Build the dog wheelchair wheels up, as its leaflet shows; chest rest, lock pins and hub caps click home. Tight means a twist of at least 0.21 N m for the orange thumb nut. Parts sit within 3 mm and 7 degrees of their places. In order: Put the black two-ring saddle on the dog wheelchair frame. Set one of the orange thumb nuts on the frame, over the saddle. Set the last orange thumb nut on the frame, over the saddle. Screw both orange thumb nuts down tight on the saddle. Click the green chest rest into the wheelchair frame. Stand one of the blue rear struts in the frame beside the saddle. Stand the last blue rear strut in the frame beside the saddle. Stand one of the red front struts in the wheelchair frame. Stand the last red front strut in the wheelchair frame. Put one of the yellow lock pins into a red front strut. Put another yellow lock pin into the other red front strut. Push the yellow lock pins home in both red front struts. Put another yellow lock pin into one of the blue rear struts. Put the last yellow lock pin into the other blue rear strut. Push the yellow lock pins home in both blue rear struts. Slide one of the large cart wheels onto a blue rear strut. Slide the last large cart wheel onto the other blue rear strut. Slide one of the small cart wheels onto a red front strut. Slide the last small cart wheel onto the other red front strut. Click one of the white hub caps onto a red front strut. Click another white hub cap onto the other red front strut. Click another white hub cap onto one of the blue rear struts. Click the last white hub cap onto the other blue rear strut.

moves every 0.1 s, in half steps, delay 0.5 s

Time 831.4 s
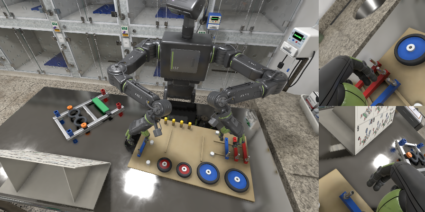C543 R477662361500600500400500507046t515516624i524577625m506578625r490541566l478539560e454604417 L580657359499600500410499543044t515482624i524423625m506423625r490460566l479461560e626602403

hold
hold
hold
hold
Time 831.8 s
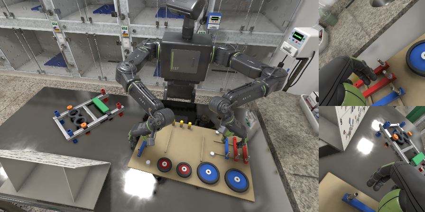C543 R478663359500600500405500530046t515516624i524577625m506578625r490541566l478539560e462602415 L582657357499600500403499526046t515484624i524423625m506423625r490460567l479461560e623599402

L498498504
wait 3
R500510504t500505500i500496500m500495500 L498514504t500495500i500505500m500505500e493498496
R501524507 L499530506e490490497
R503536508i500496500m500495500 L499544506499500497500t500495500i500505500m500505500e487492495
R503544508t500503500i500496500m500495500 L501552507t500495500i500504500m500504500e483504494
R502534505t500503500i500496500m500495500 L500546504t500496500i500504500m500504500
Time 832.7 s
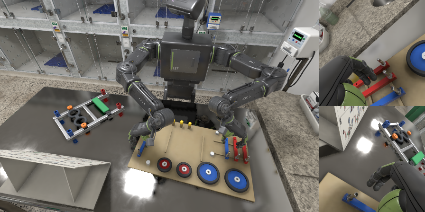C543 R478663359500600500404500529046t515516624i524577625m506578625r490541566l478539560e462602415 L582658357499600500404499526046t515484624i524423625m506423625r490460567l479461560e623599402

R500530504i500496500m500495500 L500538504t500496500i500504500m500504500
R499516502t500503500i500496500m500495500 L501524503t500495500i500504500m500504500
R501514503t500503500i500496500m500495500 L501516503t500495500i500504500m500504500
Rt500503500i500496500m500495500 Lt500495500i500504500m500504500
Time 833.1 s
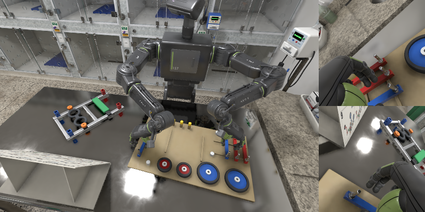C543 R479669360500600500404500529037t515521624i524573625m506572625r490541566l478539560e462606415 L582665358500600500404500526035t515479625i524428625m506428625r490460567l479461560e621598402

R499500502t500503500i500496500m500495500 L498506504t500495500i500504500m500504501
Rt500504500i500496500m500495500 Lt500495500i500504500m500503501
Ri500496501m500495500 Lt500495500i500504500m500503501
Rt500504500i500496500m500495499 Lt500495500i500505500m500505500
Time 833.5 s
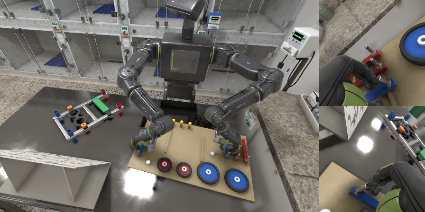C543 R479675361500600500404500529026t515525624i524567625m506565625r490541566l478539560e462609415 L582673358501600500403501526023t515472625i524434625m506434625r490460567l479461560e620601401

Rt500504500i500495500m500494500 Lt500500499i500505500m500501500
Rt500499500i499494500m500499500 Lt500497499i500501500m500501499
Ri499495500 Lt501486496i499504498m500506497r500500498l500500498
Ri500494500 Lt502476491i498508496m499511495r500500497l501500497
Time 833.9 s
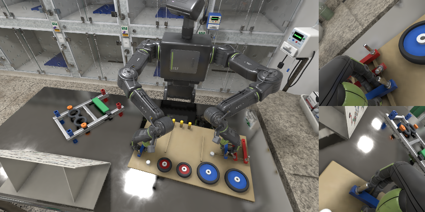C543 R479676360500600500404500529018t515528624i524562625m506559626r490541566l478539560e462609415 L582674358501600500404501526013t515467625i524438625m506439625r490460567l479461560e620602401

Rt500507499i500497499m500496499 Lt503470487i497513494m499515493r500500497
Rt502518495i498494497m500492496r500500498l501500498 L499494502t503472488r500500497l501499497
R500488504t503527491i497490495m499488494r500500497 L499486502i498514495r500500497
R500476504t503529489i497487494m499487493r500500497l501500497 L499476502r500500497l500500498
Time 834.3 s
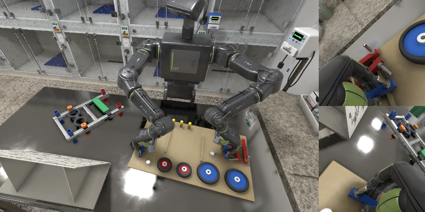C543 R479676360500600500404500529013t515528624i524556626m506557626r490541566l478539560e462609415 L582674358500600500403500526010t515466625i524441625m506441625r490460566l479461560e620602401

R498460504498498499500i497485494m499486493r500500497 L499460502499500502500r500500497l500500498
R501448503495496497500r500500497l501500498e488462505 L498448504497504505500
R503444504486490493500i497486494r500500497l501500498e472452511 L495448502491512513500r500499497l500499498
R508448506477482488500r500500497l500500498e453448521 L492454498486520522500
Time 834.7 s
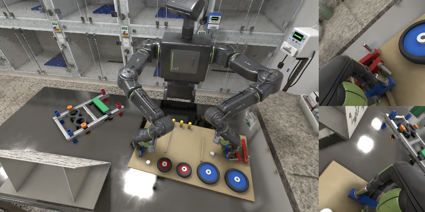C543 R479676360500600500404500529009t515531624i523555626m507555625r490541565l479539558e462609415 L582674358500600500403500526008t515464624i523441625m506441625r490460562l479460556e620601401

R515456510470474485500e439454532 L487464495485526530500
R521458511463470481500r500501497l500501498 L481468493479530537500r499499498l500499498
R524464510462470478500 L478474491478530538500
R525466508462470478500e435504539 L476476490478532538500
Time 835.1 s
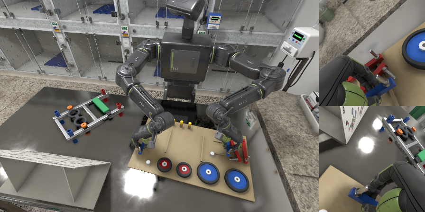C543 R479666360502600496404502527008t515531624i523554626m509555625r490540561l479539556e458601416 L582665358497600498404498529008t515465624i524441625m506441625r490460559l479460554e625596403

R525470508462468478500i497487494m496486492r500501499l500501499e440514539 L472480488477532540500r500498499
R528470507462468478500 L472482488477532540500
R528472507463470479500 L475484487481530537500
R525476508466474483500t504528489r500501499l500501499 L477486488482528536500
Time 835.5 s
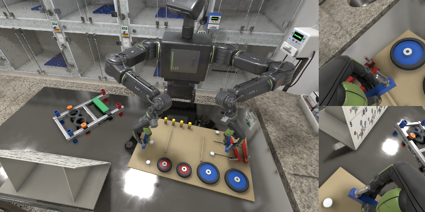C543 R484657361517595474402519504008t515531624i524554625m509555625r490541558l479540553e443594424 L577658356472595488415481549008t515465624i524441625m506441625r490458557l478459551e638596411

R519482507473480486500 L482490491485520526500
R513488505483486489500 L488494494489514517500e513504514
R505492503492492494500 Le504500505
R501496503 L497498501498502504500
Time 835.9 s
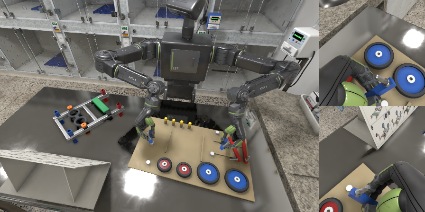C543 R492650362543578453410532470008t515531624i523554625m506555625r490542557l478541552e431596433 L570652353439578485440467573008t515464624i524441625m506441625r490457556l478458551e649601420

hold
L501498503
hold
B501496497
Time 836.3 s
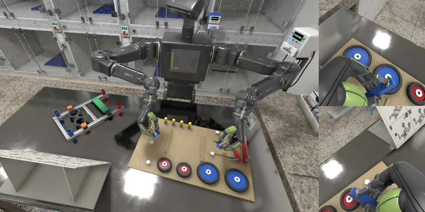C543 R496647362554567449417534456008t515531624i523555625m506555625r490542556l478542551e426599437 L566651351427567487454466582008t515464624i524441625m506441625r490457556l478458551e652603423

B502488492
B503479486
B504470480
B506462474
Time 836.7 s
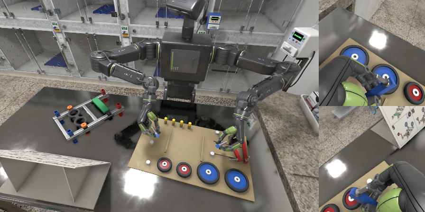C543 R496647362554567449417534456008t515531624i523555625m506555625r490542556l478542551e426599437 L566651351427567487455466582008t515464624i524441625m506441625r490457556l478458551e652604423

B507455470
B507449466
B507444463
B508441460
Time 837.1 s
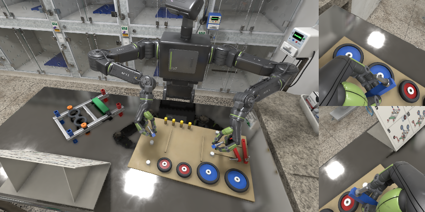C543 R483647364552567447415533459008t515531624i523555625m506555625r490542556l478542551e415599442 L553651350426567490458466584008t515464624i524441625m506441625r490457556l478458551e640604418

B508438458
B508435456
B508434455
B508435456
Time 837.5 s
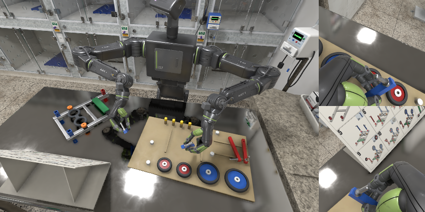C543 R452647370547567442412534467008t515531624i523555625m506555625r490542556l478542551e388599455 L520651350426567497465466587008t515464624i524441625m506441625r490457556l478458551e610604409

B508437458
B508439459
B507444462
B507449465
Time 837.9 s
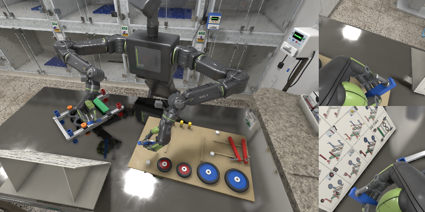C543 R408647384539567437408534479008t515531624i523555625m506555625r490542556l478542551e356599477 L474651355426567506477466591008t515464624i524441625m506441625r490457556l478458551e570604402

B507455470
B506461474
B504469479
B503478485
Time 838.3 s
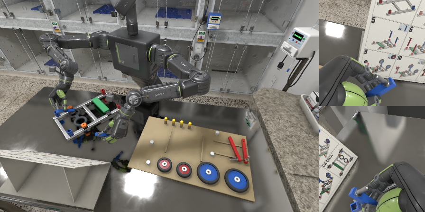C543 R363647406530567432406534492008t515531624i523555625m506555625r490542556l478542551e329599501 L423651368428567517490466594008t515464624i524441625m506441625r490457556l478458551e531604400

B502486491
hold
hold
hold
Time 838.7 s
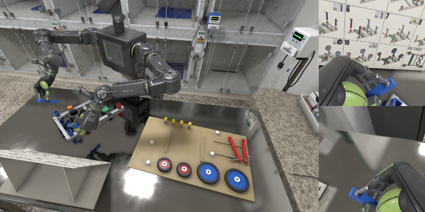C543 R340647420525567430406534499008t515531624i523555625m506555625r490542556l478542551e312599519 L398651377429567522498466594008t515464624i524441625m506441625r490457556l478458551e506604401

Rt503528489m500487493
hold
hold
R503496504493494501500 L498496504499506506500
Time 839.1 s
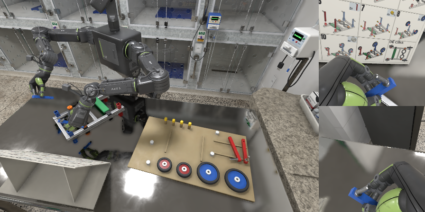C543 R334647424523567429406534501008t515531624i523555625m506555625r490542556l478542551e309599523 L391651380430567524500466594008t515464624i524441625m506441625r490457556l478458551e501604402

R509494500484488501500i498488495m496486493 L499496502500512518500
R515492497470480501500 L497494501501522530500
R522492493462474501500e490560546 L495492502501528538500e516512508
R518494496466476501500e493566541 L496494500500526536500e521512506
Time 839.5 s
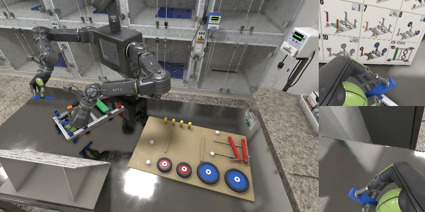C543 R334647424523567429406534501008t515531624i523554625m509555625r490542556l478542551e309599523 L391651380430567524500466594008t515464624i524441625m506441625r490457556l478458551e501604402

R513496497472482502500e497556532 L497494501499520529500
R513498497475484501500e502554528 L496496503501516525500e506526501
R512496495475484501500e504550522 L495494502501516525500
R513500496475484501500e506554523 L496498500500518522500
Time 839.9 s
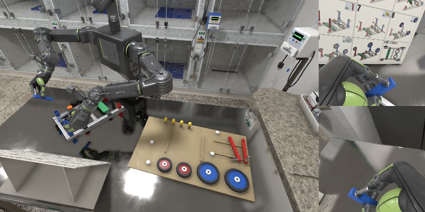C543 R338645422533552421407531481008t515531624i524554625m506555625r490543556l478542551e308607530 L389650381422552536521468592008t515465624i524441625m506441625r490457556l478458551e506606404

R513500496475484501500e509558522 L493494501499520524500
R513500496473482500500e512558520 L494496504500520527500
R514500494473480500500e516564522 L494496504499520529500
R517504493466478501500e528582516 L489494503498524535500e464602518
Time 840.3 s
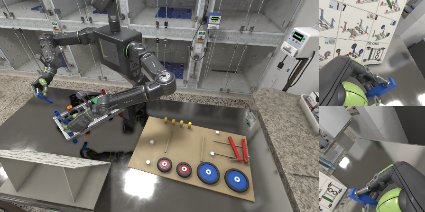C543 R341644421544536418410525463008t515531624i524554625m506555625r490542556l478542551e308618536 L388649381419535547539473588008t515465624i524441625m506441625r490457556l478458551e508612405

R521508490460474500500e540600514 L487496503499528542500e441618524
R514512494466478501500e545592509 L491502500500524536500e438598525
R508510497478486500500e538568504 L495500502501516525500e449564517
R504504500488492501500e522540500 L498498504500508513500
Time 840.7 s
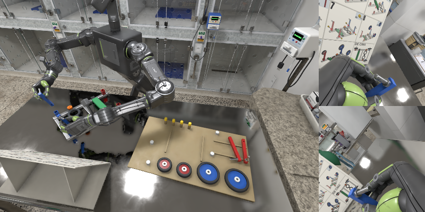C543 R344644419554523419416517449008t515531624i524554625m506555625r490542556l478542551e310631541 L387648381421522557554481582008t515465624i524441625m506441625r490457556l478458551e506628407

hold
R501496503498500499500t505528489
hold
hold
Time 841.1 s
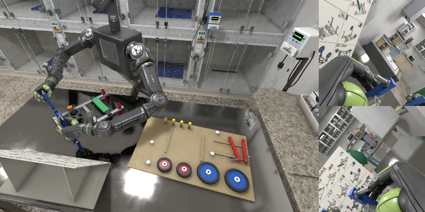C543 R348646417568503426426501432008t515531624i524554625m506555625r490543556l478542551e318649543 L385647381430501572572499570008t515465624i524441625m506441625r490457556l478458551e495648412

hold
R502500501 L499500502
R504502502 L499500502500498500500e495508504
R504504502503500499500 L499502502499496497500t504473489e496512507
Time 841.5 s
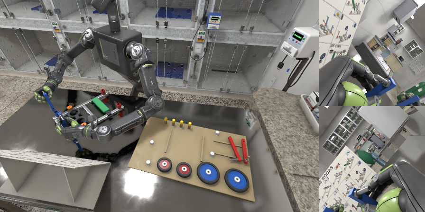C543 R349646417569501427427500431008t515531624i524554625m506555625r490543556l478542551e320651543 L385647382431500572572500569008t515465624i524441625m506441625r490457556l478459551e494649412

R504506500504498500500 L499506502499496497500e498512508
R504506500 L499508502500496500500
R502506501503500499500 L499508502
R502508501 L501506503
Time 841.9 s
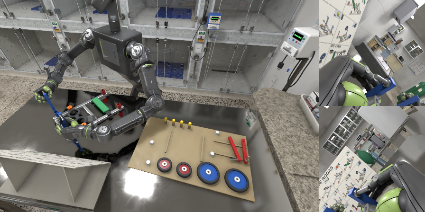C543 R349646417569501427427500431008t515531624i525554625m506555625r490542556l478542551e320652543 L385648381431500572572500569008t515465624i524441625m506441625r490457556l478458551e494650412

R501508503 L502506501
R501508503 L502506501
R501508503 L501506503
R501508503 L501506503
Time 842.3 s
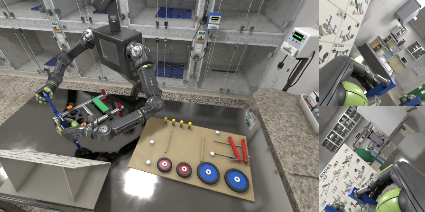C543 R349648417569503428428502431008t515531624i525554625m506555625r490543556l478542551e319651542 L384649381429501570570500571008t515465624i524441625m506441625r490457556l478458551e494652414

R501508503 L501508503
R501508503 L501508503
R499508502 L501506503
R499508502 L501506503
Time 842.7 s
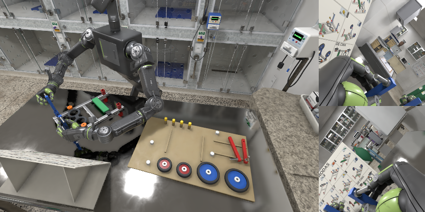C543 R349650417569503428428503431008t515531624i525554625m506555625r490543556l478542551e320652542 L384652381429501570570500571008t515465624i524441625m506441625r490457556l478458551e493653414

R502508501 L501508503
R502508501 L501508503
R501508503 L501506503
R501508503 L501506503
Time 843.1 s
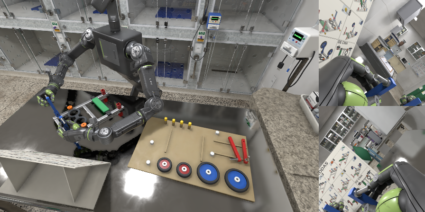C543 R349653417569503428428502431008t515531624i525554625m506555625r490542556l478542551e321654543 L384654381429501570570500571008t515465624i524441625m506441625r490457556l478458551e493654415

R501508503 L501508503
R501508503 L499508502
R501508503 L501506503
R501506503 L501504503
